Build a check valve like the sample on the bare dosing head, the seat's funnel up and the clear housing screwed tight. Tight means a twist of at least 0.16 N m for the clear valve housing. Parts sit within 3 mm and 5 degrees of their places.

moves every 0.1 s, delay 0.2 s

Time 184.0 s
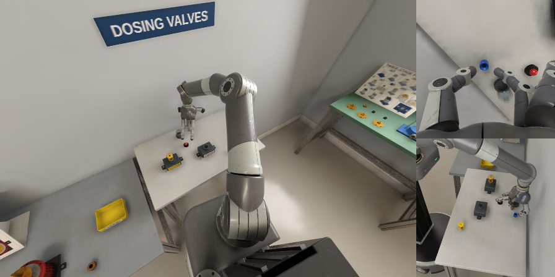C553 R470698427500600499491499400038t500468675i530624657m500529678r470624657e526583360

hold
R500507501
R500515502
R500517502
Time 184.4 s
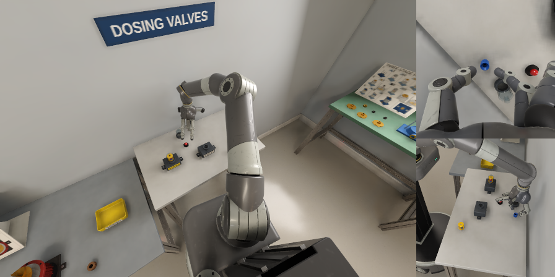C553 R469698428500600500492500400038t500468675i530625657m500529678r470625657e525583360

R500514501
R500507500
hold
hold
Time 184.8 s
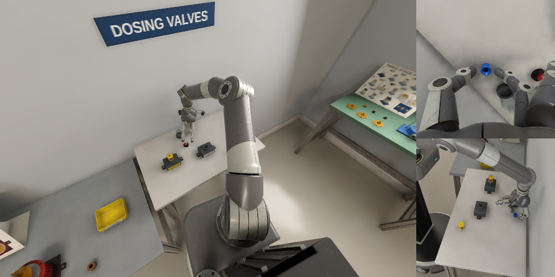C553 R469705428500600500492500400038t500468675i530625657m500529678r470625657e524587362

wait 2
R501501500m500499500
R502501499t500503500i500498502m500494499r500498502
Rt500504500i500500499m500496500r500500499
Rm500496500
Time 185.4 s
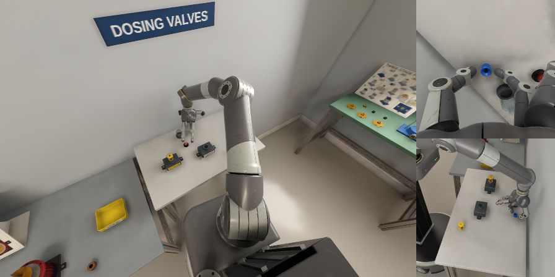C553 R470705428500600500492500400038t500468675i530625657m500529678r470625657e524587362

Rt500504501i500501499m500496501r500501499
Rt500504500
Rt500504500m500495500
Rt500505500i500503497m500494500r500503497
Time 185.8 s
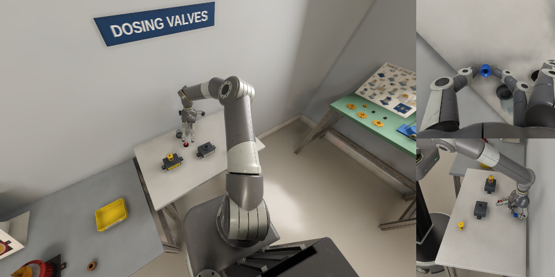C553 R470705428500600500492500400028t500472676i530621660m500524678r470621660e525587362

Rt500505500
Rt500501500m500499500
Rt500503499i500501499m500494498r500501499
Rt500506497i500498501m500489495r500498501
Rt500508497i500494505m500486494r500494505
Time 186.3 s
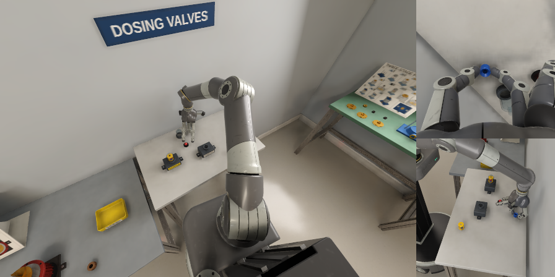C553 R470705428500600500492500400021t500476676i530622660m500520679r470622660e525587362

R500498500i500493506m500487495r500493506
R500491500500502500500t500509497i500494504m500487495r500494504
R501483499500505500500i500495504r500495504
R504474492500510500500i500495503r500495503
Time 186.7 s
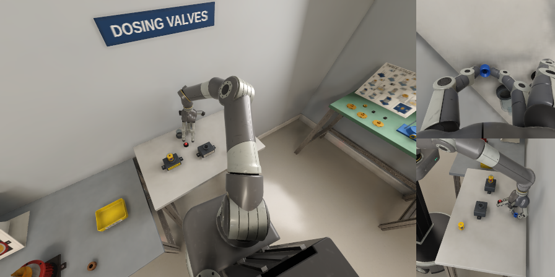C553 R470705428500600500492500400019t500476675i530615666m500518678r470615666e525587362

R509470485500515500500i500494504r500494504
R515474476500517500500
R518482468500517500500i500495503r500495503e519469479
R521489464499517500500
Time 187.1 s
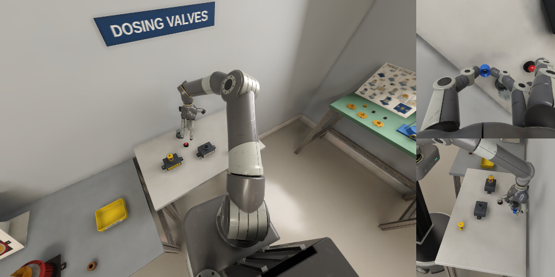C553 R472694425500600500477500403018t500477675i530608670m500518678r470608670e527578357

R522494463499517500500
R522498463499517500500
R521499462499517500500i500498501r500498501
R522500463499518500500
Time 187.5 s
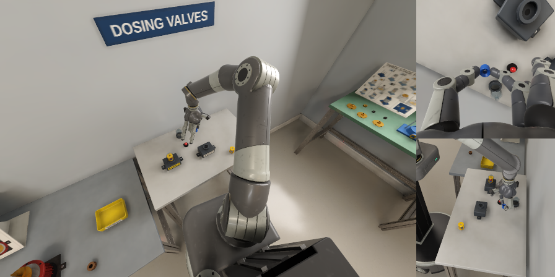C553 R481689410500600501452501413018t500477675i530603673m500518678r470603673e534564347

R522500463499517500500
R520500465499516500500
R518500469499514500500
R513500478499510500500i500498501m500487496r500498501
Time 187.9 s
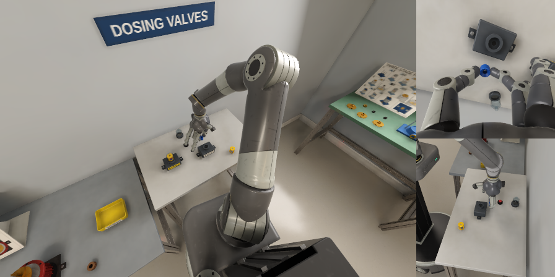C553 R491689393500600501430500429018t500477675i530602674m500518678r470602674e538553336

R508500486499507500500
R504500494
hold
R500500500
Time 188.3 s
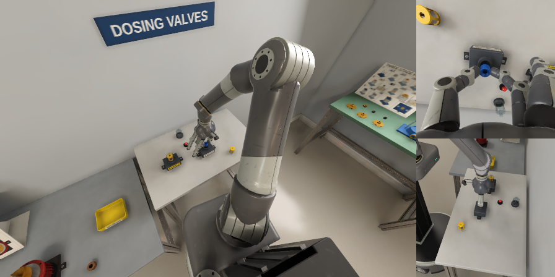C553 R497689383500600500419500442018t500477675i530600674m500519678r470600674e539548329

hold
hold
R500504500499500501500
R500507501498500502500
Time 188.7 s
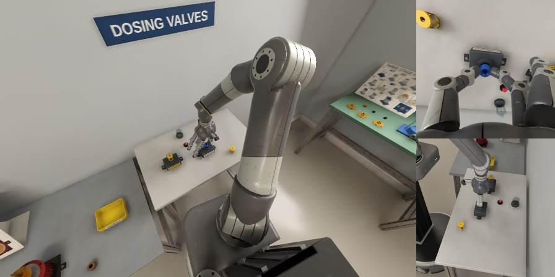C553 R497689382500600500418500442018t500477675i530600675m500519678r470600675e539547329

R500508502
R500507501500500501500t500506498i500499500m500490496r500499500
R499504499t500502499m500497499
R500501500t500499500i500501500m500501500r500501500
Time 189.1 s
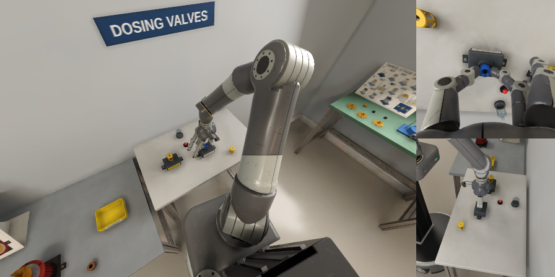C553 R497692382498600498418497442018t500477675i530600675m500519678r470600675e540550331

Rt500498500i500501500m500502500r500501500
Rt500497500m500503500
Rt500496500m500504500
Rt500494500i500512493m500507500r500512493
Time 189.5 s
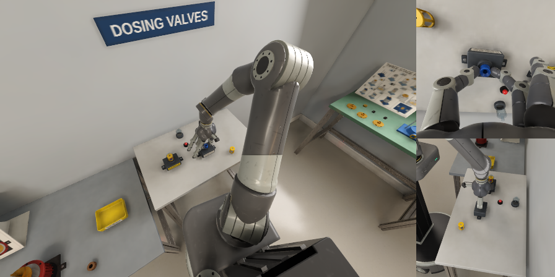C553 R497692382497600498418497443023t500475676i530600675m500521678r470600675e541550332

Rt500497500i500514491r500514491
Ri500512492r500512492
Ri500509493m500501500r500509493
Ri500511492r500511492
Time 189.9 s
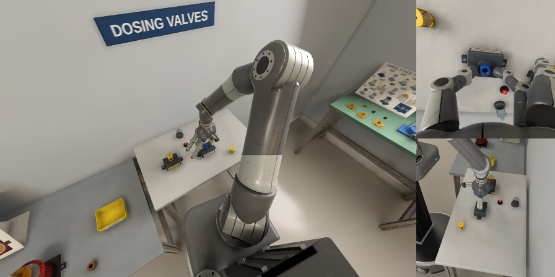C553 R497692382497600498418497442033t500470676i530611668m500527678r470611668e541550332

R500499500i500510492r500510492
R500491500500501500500i500507494r500507494
R498483500500504500500
R486481504500508499500
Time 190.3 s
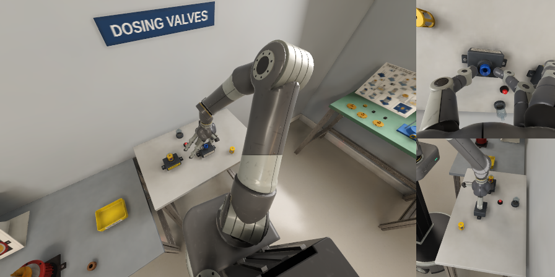C553 R497691382497600498418497443034t500470676i530623659m500528678r470623659e541550332

R472484510500512499500i500503497r500503497
R460491515500514499500
R455497517500514499500
R454503517500514499500
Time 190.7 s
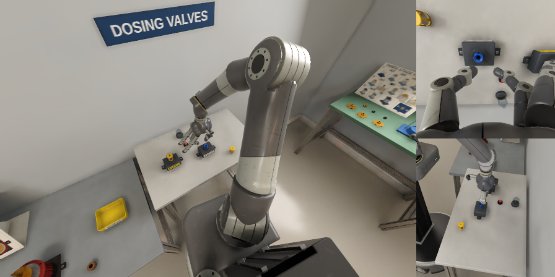C553 R489684386498600499411498455034t500470676i530621660m500528678r470621660e537547329

R456509516501514500500
R464518513501513500500r500504496
R475525509501512500500i500504496
R487523505501508500500
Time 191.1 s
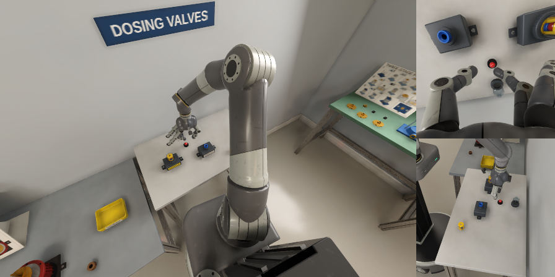C553 R469687393499600499403499476034t500470676i530622660m500528678r470622660e524553338

R495516502501505500500r500503497
R500507500
hold
R501500500i500505496
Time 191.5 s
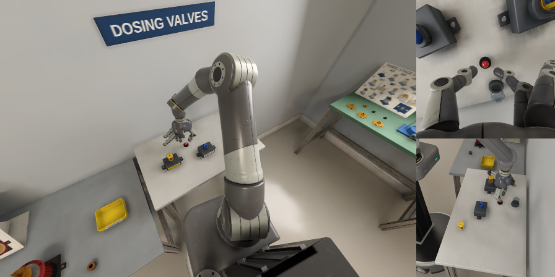C553 R463695395500600499401500488034t500470676i530622660m500528678r470621660e517560344

Rr500503497
Ri500503497
hold
Ri500499500r500503497
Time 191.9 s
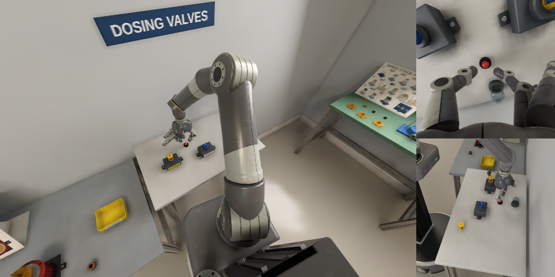C553 R463695395500600500401500487034t500470676i530625657m500528678r470620661e517560344

hold
R500502500r500503497
R500508500i500501500r500503497
R500515500i500500501r500503497e500509508
R500517500i500500501r500507494
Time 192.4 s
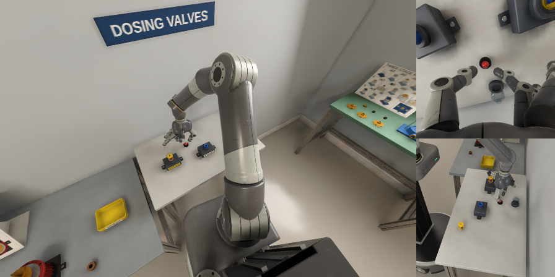C553 R463696395500600500401500487034t500470676i530624657m500528678r470619662e517560344

R501514500
R500508500r500508493
Rr500503497
hold
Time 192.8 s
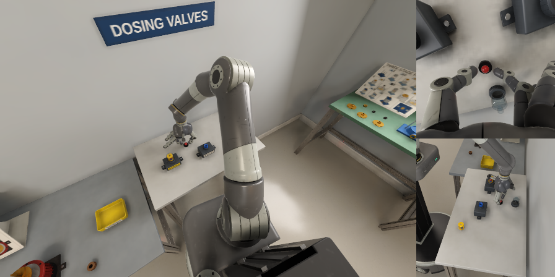C553 R463702394500600500401500487034t500470676i530624657m500528678r470622660e516564347

hold
hold
Rt500504500m500495500
hold
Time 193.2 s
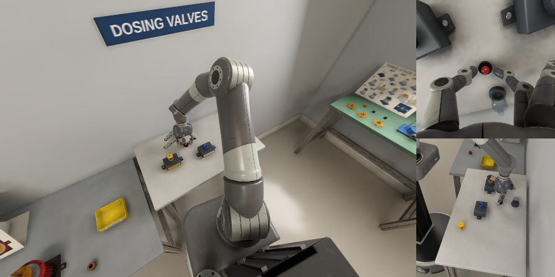C553 R463703395500600500401500487034t500470676i530623658m500528678r470624657e516565347

Rt500504500m500495500
Rt500504500m500495500
Rt500504500m500495500
Rt500504500m500495500
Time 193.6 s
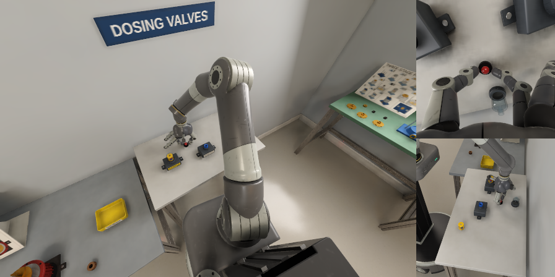C553 R463703395500600500401500487025t500474676i530623658m500523678r470625657e516565347

Rt500504500m500495500
Rt500504500m500495500
Rt500504501m500495500
Rt500501500m500497499
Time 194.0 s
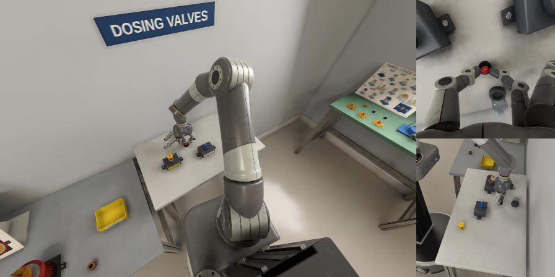C553 R463703395500600500401500487016t500478676i530623658m500517678r470625657e516565347

Rt500503498i500499501m500492496r500496503
Rt500506497i500495504m500488494r500493506
R501496500500501500500t500507497i500491507m500488495r500493506
R501487500500503500500i500491507r500492506
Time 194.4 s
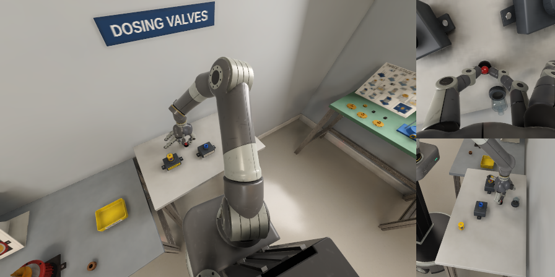C553 R463703395500600500401500487014t500479676i530623659m500516678r470622659e516564347

R504477498500507500500t500507498i500492506r500492506
R511468495500512500500i500492505r500492506
R521468492500515500500i500492505r500492505
R532474489500516500500i500492505r500492505
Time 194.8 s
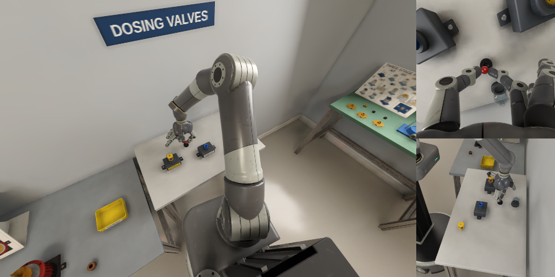C553 R465696394500600500400500495012t500479675i530612667m500515677r470613666e517561344

R539482486499517500500i500492505r500492505
R542489485499517500500i500493504r500492505
R542495485499516500500r500493504
R539498487499514499500
